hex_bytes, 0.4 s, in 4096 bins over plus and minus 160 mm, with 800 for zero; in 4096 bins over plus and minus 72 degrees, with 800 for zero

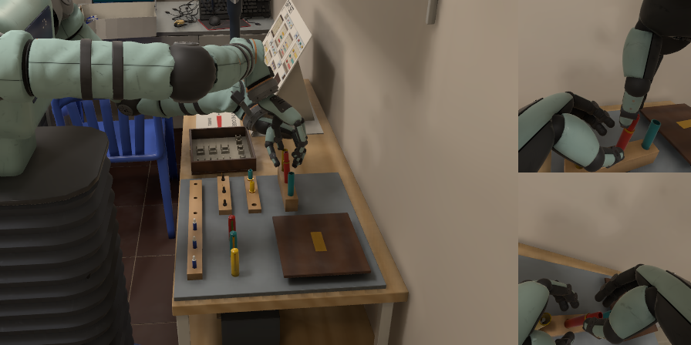R 58 541 1084, 1 100 0, 80 0 -59, 25, tips 15 21 104, 20 57 105, 5 61 106. L 55 583 1104, 7 58 -81, -100 0 -9, 25, tips 12 -21 104, 21 -59 106, 5 -59 105. Base. Camera 661, 0 48 88, 100 0 0

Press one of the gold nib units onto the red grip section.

6769696988BC9086238FC80080080080180C8008008008009419696A680F6BB80BA2180080080080080080080D7FC7FF800800800
